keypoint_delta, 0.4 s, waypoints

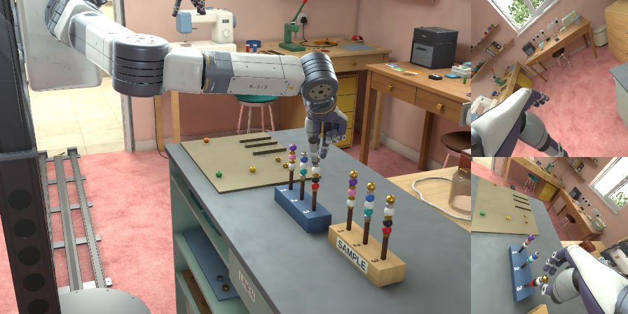R 178 414 1051, 0 100 1, 40 -1 92, 22, tips 15 28 124, 24 65 125, 6 65 125, -10 40 66, -21 39 59. L -163 206 1893, 0 100 0, -79 0 -61, 96, tips 15 12 123, 21 -106 124, 4 -106 125, -13 -107 122, -28 -104 102. Base. Camera 591, 0 37 93, 100 0 0

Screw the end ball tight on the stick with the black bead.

R499503498501500505498500496t501505499i499498500m500499499r500500500l499500499 L500500500 B500500500
